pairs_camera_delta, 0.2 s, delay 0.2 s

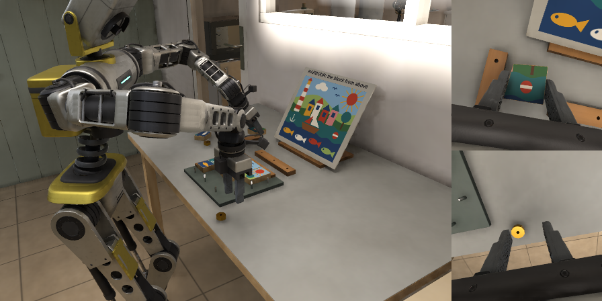R 22 114 978, 5 90 42, 50 35 -79, 45. L 116 -81 1412, 49 64 59, 51 34 -79, 50. Base. Camera 601, -5 -91 -42

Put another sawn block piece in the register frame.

R: position x=+10 y=+11 z=-28 rotation rx=-0.2 ry=+0.0 rz=+0.0 | L: position x=-30 y=+55 z=-115 rotation rx=-0.2 ry=+1.9 rz=+0.7 grip=-2 | base forward=+0 left=+0 turn_left=+0.0
